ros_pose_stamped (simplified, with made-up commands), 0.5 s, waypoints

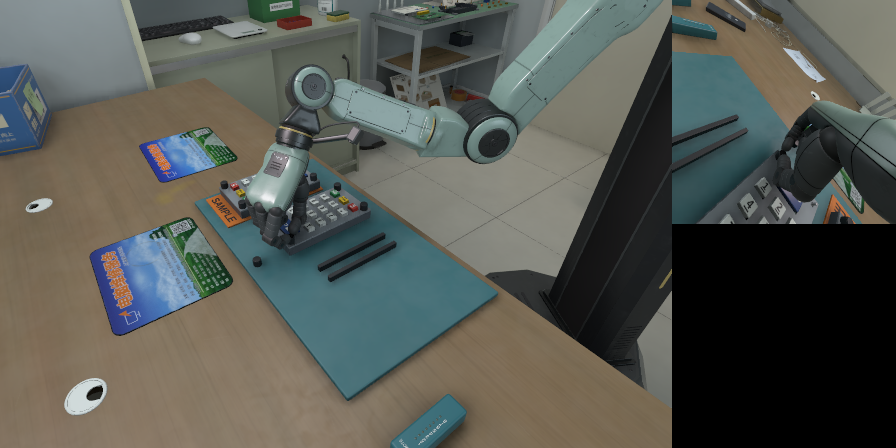R 702 131 41, -1 0 -100, 60 80 0, 0, tips 21 42 129, 25 69 131, 8 53 80, -13 49 72. Base. Camera 656 705 522, -6 -78 -62, -100 9 -2
pose: {position: {x: 0.7023, y: 0.1309, z: 0.0406}, orientation: {x: -0.314, y: -0.949, z: 0.002, w: 0.002}}
gripper: {position: 0.0001}
thumb: {thumb_x: 0.0214, thumb_y: 0.0418, thumb_z: 0.1288}
index: {index_x: 0.0247, index_y: 0.0693, index_z: 0.1307}
middle: {middle_x: 0.0084, middle_y: 0.0527, middle_z: 0.0803}
ring: {ring_x: -0.0134, ring_y: 0.0491, ring_z: 0.0720}
base: {forward: 0.0000, left: 0.0000, turn_left: 0.000}

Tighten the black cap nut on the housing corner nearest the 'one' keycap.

pose: {position: {x: 0.7007, y: 0.1292, z: 0.0395}, orientation: {x: -0.617, y: -0.787, z: 0.001, w: 0.001}}
gripper: {position: 0.0000}
thumb: {thumb_x: 0.0229, thumb_y: 0.0483, thumb_z: 0.1260}
index: {index_x: 0.0256, index_y: 0.0631, index_z: 0.1279}
middle: {middle_x: 0.0084, middle_y: 0.0541, middle_z: 0.0763}
ring: {ring_x: -0.0134, ring_y: 0.0512, ring_z: 0.0677}
